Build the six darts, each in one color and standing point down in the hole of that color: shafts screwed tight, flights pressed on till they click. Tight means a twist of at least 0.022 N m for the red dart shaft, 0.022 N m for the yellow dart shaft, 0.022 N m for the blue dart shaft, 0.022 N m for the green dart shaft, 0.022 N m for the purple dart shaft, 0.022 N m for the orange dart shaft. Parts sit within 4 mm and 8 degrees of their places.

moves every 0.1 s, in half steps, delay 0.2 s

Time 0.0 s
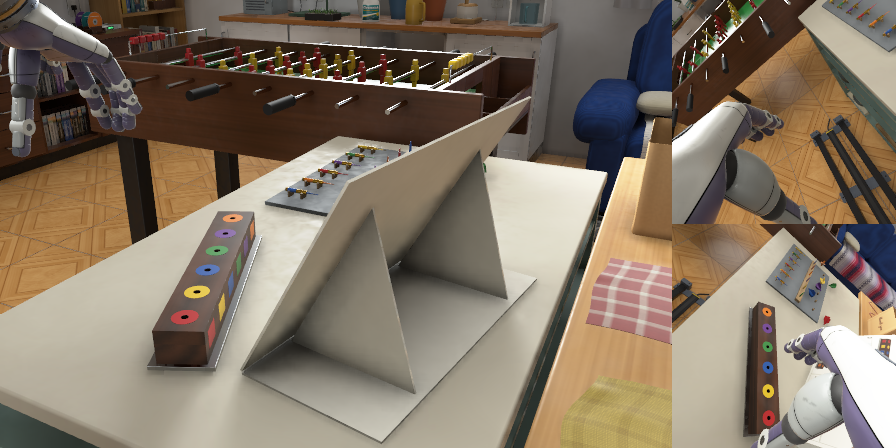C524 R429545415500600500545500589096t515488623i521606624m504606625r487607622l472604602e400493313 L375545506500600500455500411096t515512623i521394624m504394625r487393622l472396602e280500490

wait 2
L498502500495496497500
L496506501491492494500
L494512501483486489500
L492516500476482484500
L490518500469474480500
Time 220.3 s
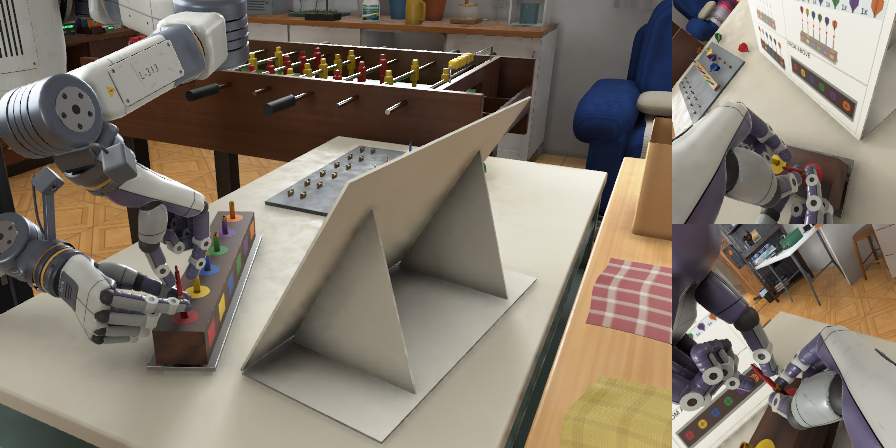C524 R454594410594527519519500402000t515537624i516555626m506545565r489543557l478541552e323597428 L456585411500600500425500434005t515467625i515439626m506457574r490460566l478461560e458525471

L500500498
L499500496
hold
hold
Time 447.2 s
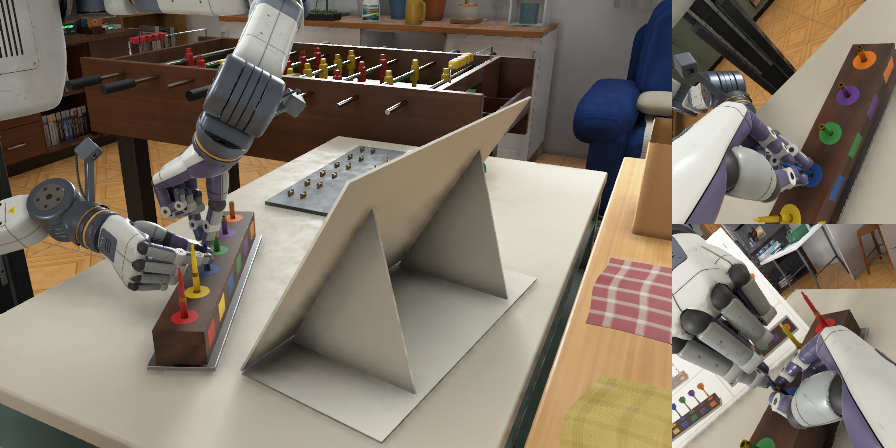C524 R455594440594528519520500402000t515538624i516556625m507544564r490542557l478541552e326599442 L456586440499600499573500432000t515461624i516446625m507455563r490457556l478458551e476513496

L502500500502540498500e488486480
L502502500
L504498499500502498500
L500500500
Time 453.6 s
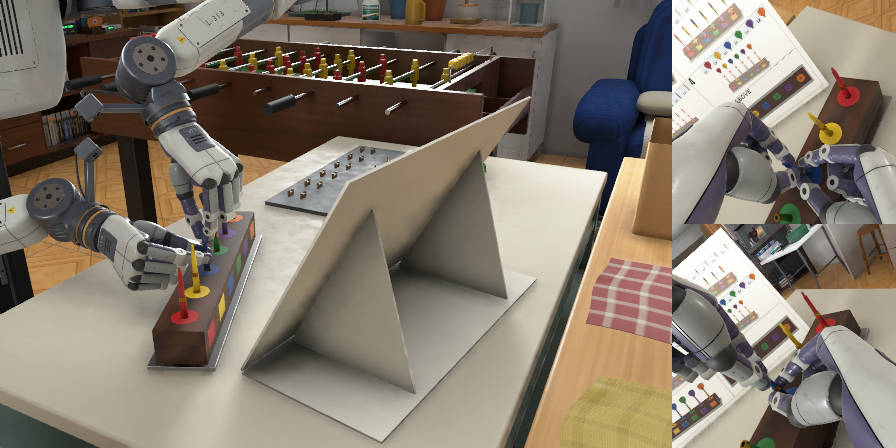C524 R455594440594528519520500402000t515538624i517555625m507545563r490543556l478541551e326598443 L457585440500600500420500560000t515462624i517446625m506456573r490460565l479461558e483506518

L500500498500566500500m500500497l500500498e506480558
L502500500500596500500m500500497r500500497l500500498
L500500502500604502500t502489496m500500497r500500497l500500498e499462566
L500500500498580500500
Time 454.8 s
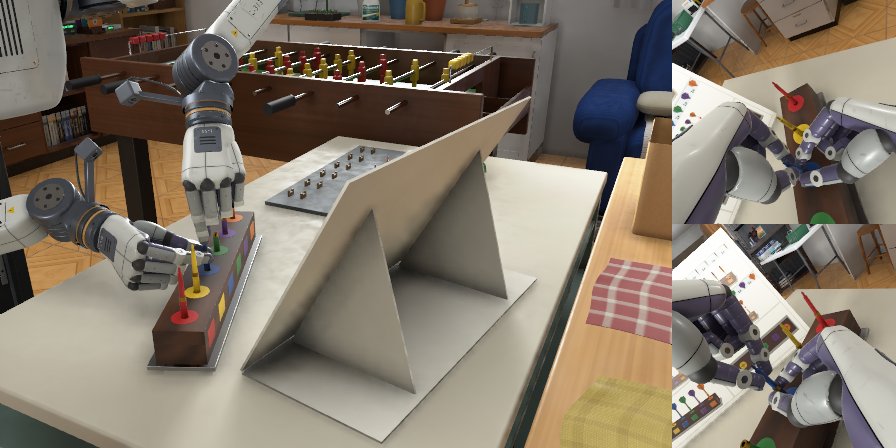C524 R455594440594528519520500402000t515538624i517556625m507545563r490543556l478541551e326598442 L457586440500600500484500599000t516462624i517446626m506456563r491459557l478459551e483499532

L500500500500524502500r500498500
L500500498500524502500
L500500498500524500500
L500500500500524500500
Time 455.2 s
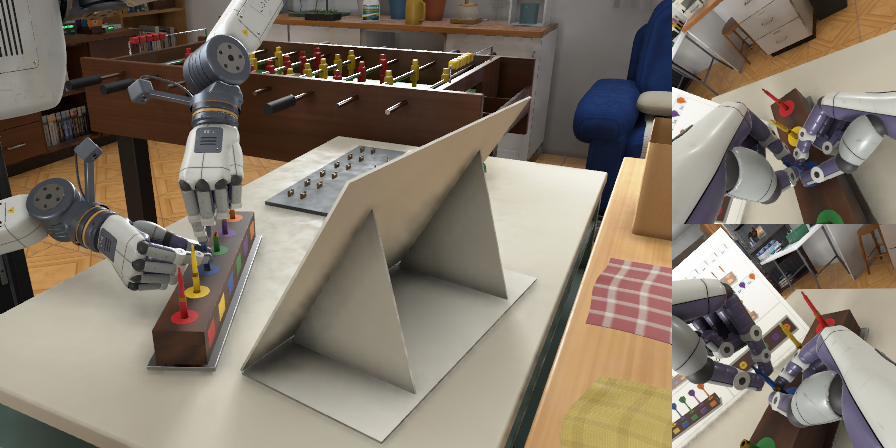C524 R455594440594528519520500402000t515538624i517555625m507545563r490543556l478541551e326598443 L457586440500600500500500600000t516462624i517446626m506455562r490458556l478458551e482493530

L498500502500526500500e477446458
L500500498500524500500e483464469
L501500496500528498500e512532518
L502500500500532500500
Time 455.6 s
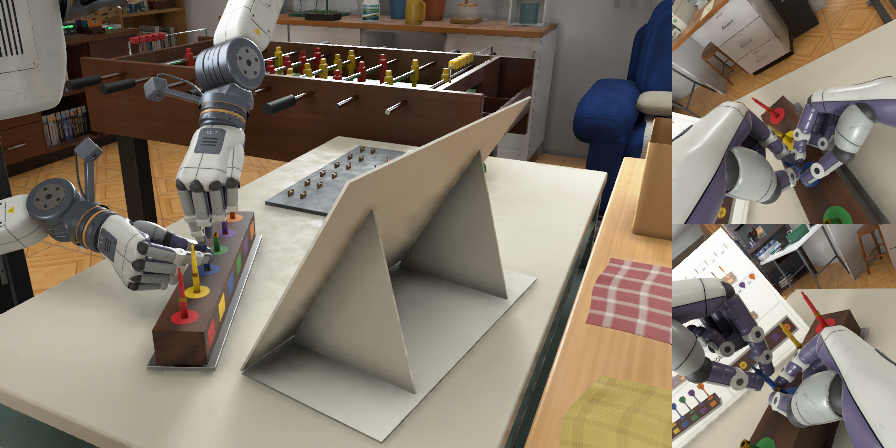C524 R455594440594528519520500402000t515538624i517555625m507545563r490543556l478541551e326598443 L457586440500600500518500598000t516462624i517446626m506455562r490457556l478458551e478484523

L503500505500536502500t502491497i501509496
L501500504500538500500t501492498i500508497
L498500498500536500500t501494499i500507498m500500501l500500501
L497500496500536500500t500495499i500505499m500500502r500501501
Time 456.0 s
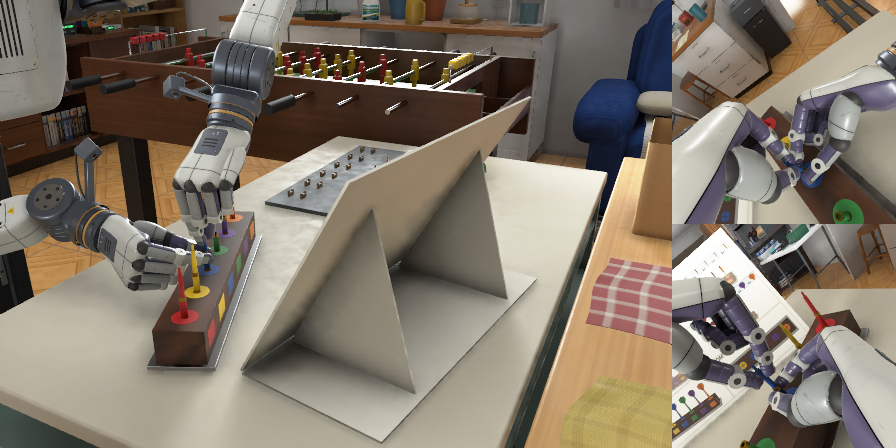C524 R455594440594528519520500402000t515538624i517555625m507545563r490543556l478541551e326599442 L457586440500600500539500592000t516462624i517446625m506455562r490457556l478458551e482495530

L500500500500552500500m500501503r500501502l501501502
L500502502500580500500l501501502
L500502500500602500500i501506497e500548439
L498500498500612500500t500494498i501508497
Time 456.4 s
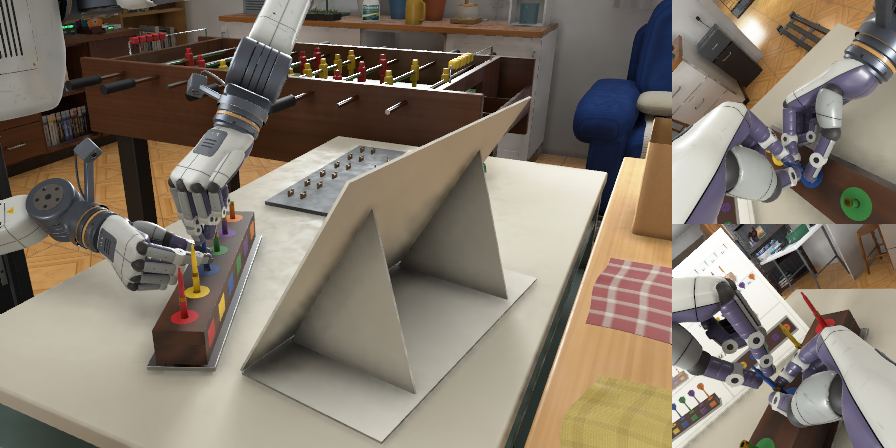C524 R455594440594528519520500402000t515538624i517555625m507545563r490543556l478541551e326599442 L457585440500600500564500577000t517462625i516446626m506455564r490458557l478459552e484506531

L497500496500614500500t500492497m500500499l500499500e486518403
L498502498500616500500t500491497i501509497m500499498r500500499l500499499
L500500500502616498500t500490497i502511496r500499498e473502397
L500500502502616498500t500490496i502512495l500500498
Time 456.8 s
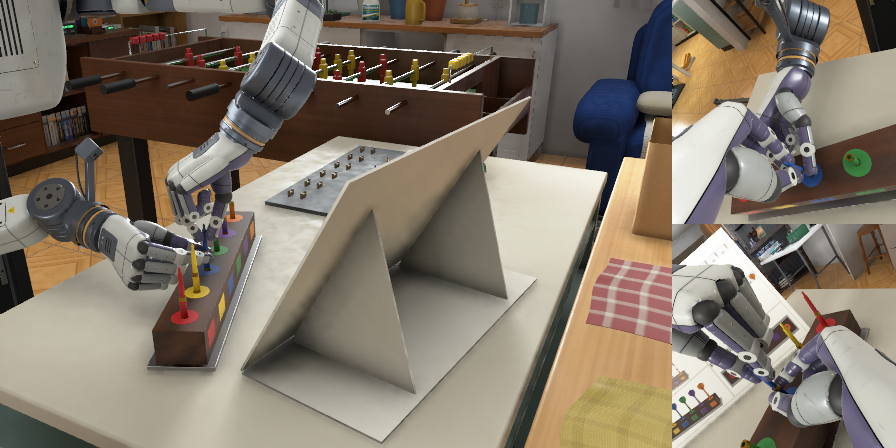C524 R455594440594528519520500402000t515538624i517555625m507545563r490543556l478541551e326598443 L456586440500600499599500511000t516462624i516446626m506456565r490458558l479459553e483514516

L500500500502616498500m500500499e466488413
L500500500501618496500l500500499
L502498500501596496500
L502500502502552498500t499492498i502510497
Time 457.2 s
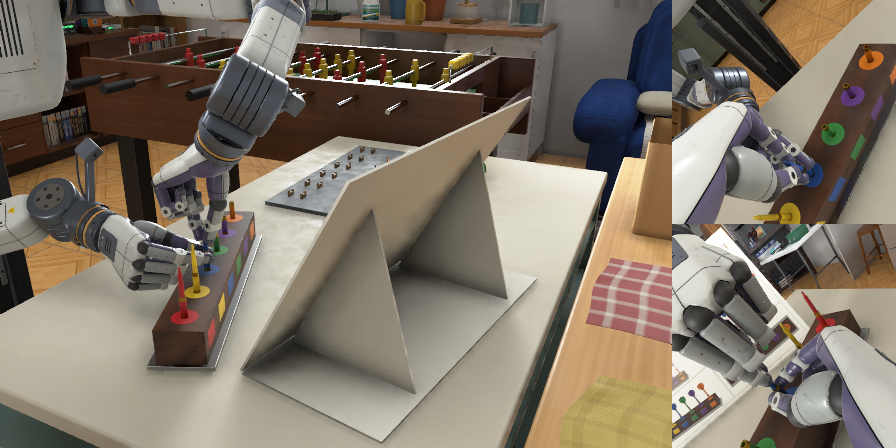C524 R455594440594528519520500402000t516537625i517555625m507545563r490543556l478541551e326598443 L456586440498600499576501435000t517461624i516446625m506455564r490457557l478459551e477515498

Lt500497499i501506498
Lt501499500m500500501r500501501l501500501
Lt502497499
Lt502497499i501504498m500500502
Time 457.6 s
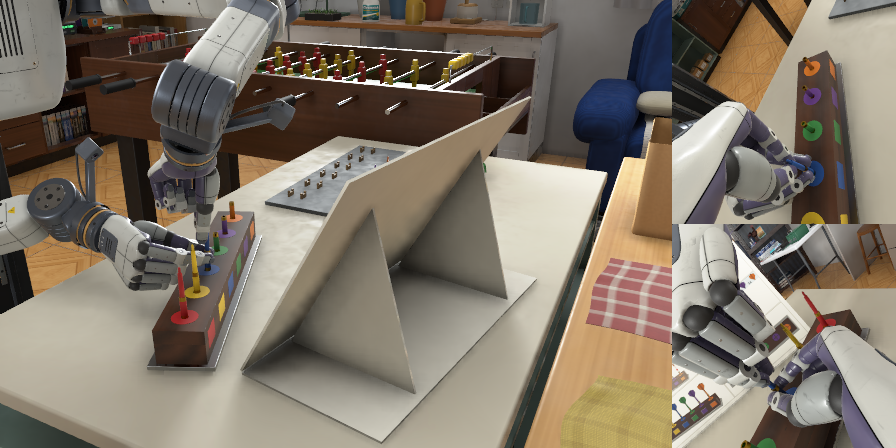C524 R456594440594528519520500402000t516537625i517555625m507545563r490543556l478541551e326598443 L456585440499600500540500409000t514458623i517448625m506455563r490457556l478459551e474514491

Lt501501500i500500499m500501505r500501502l500501501
Lt501506501i499494500m500502507r500502506l501502505
Lt501508502i499492501m500501504r500501505l500501504
Lt501508501i499493501m500500502l500501503
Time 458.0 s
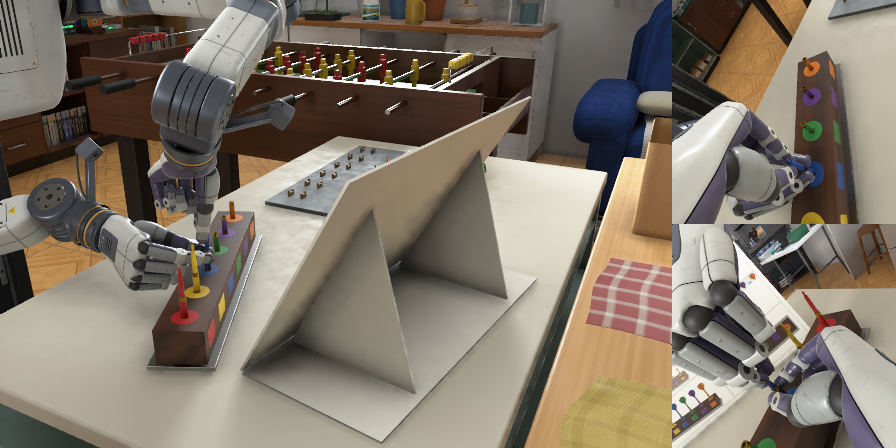C524 R456594440594528519520500402000t516537625i517555625m507545563r490543556l478541551e326598443 L456586440499600500540500409000t514459623i516447625m506456567r490458558l478459552e474514491

Lt500504501m500500502r500500502l500500502
L500500500500480498500m500500502r500500502e505496505
L500500500500440498500i500499500m500500502l500500502
L502500500500406500500i500501500m500500502r500500502l500500502e524508548
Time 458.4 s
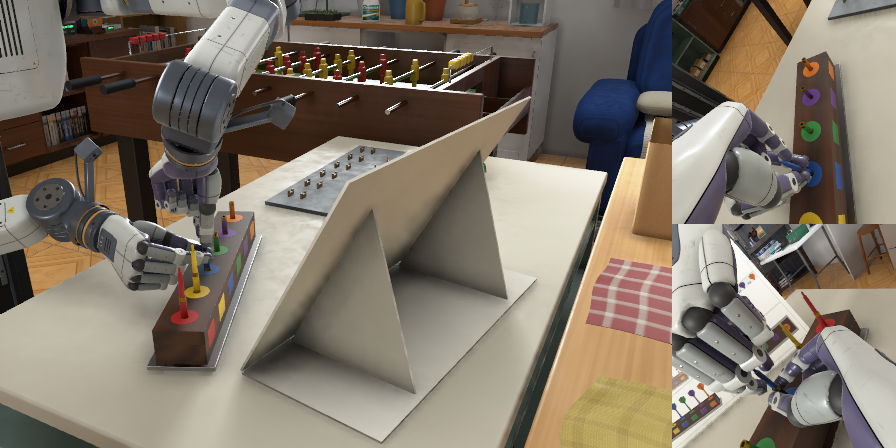C524 R455594440594528519520500402000t516537625i517555625m507545563r490543556l478541551e326598442 L456586440500600500542500409005t515467625i516439626m506456571r490459563l479461557e474514491

L502502500498390502500i500501500m500500502
L502500500498388500500e532504577
L500500500498390500500l501500501
L500498498498390500500e526492595
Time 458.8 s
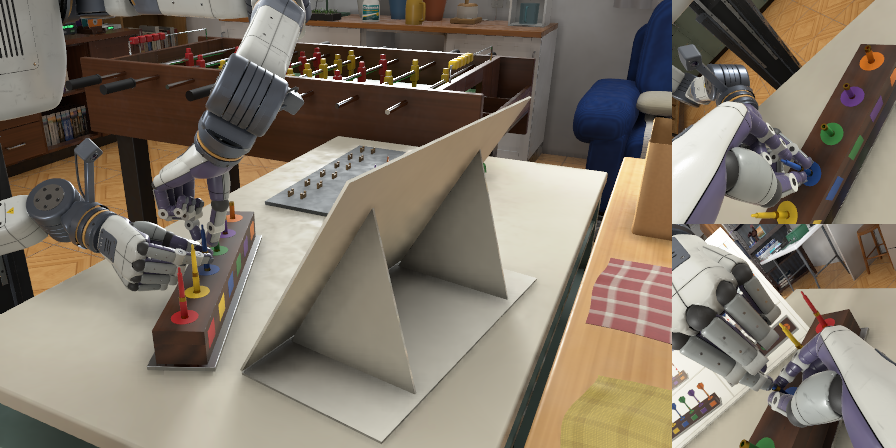C524 R455594440594528519520500402000t516537625i517555625m507545563r490543556l478541551e326599442 L456586440500600500589500453004t515467625i516440626m506457574r490459565l478461559e478515499

L500498500498390502500
L500498500498388502500e513480593
L500500502498390500500
L500498500498400500500e502454569
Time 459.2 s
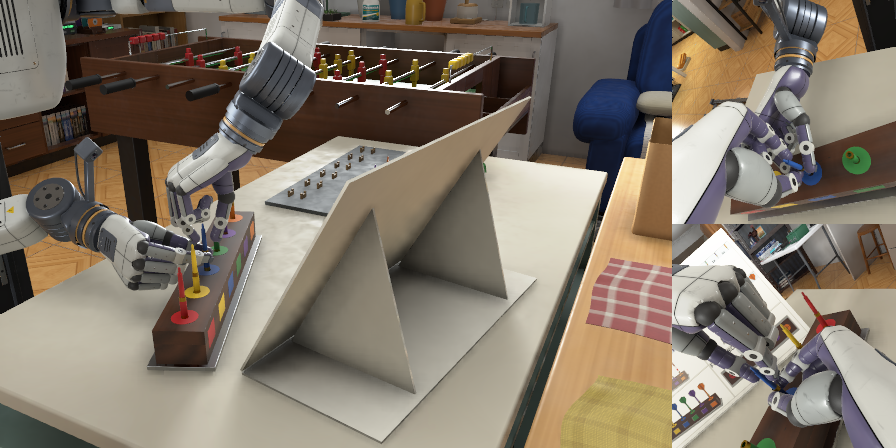C524 R455594440594528519520500402000t516537625i517555625m507545563r490543556l478541551e326598442 L457586440501600500595499530004t515467625i516440626m506456574r490459566l479461559e483514518

L498498500498416500500
L498500498498430500500
L500500498498436500500e489422494
L500500500498446500500
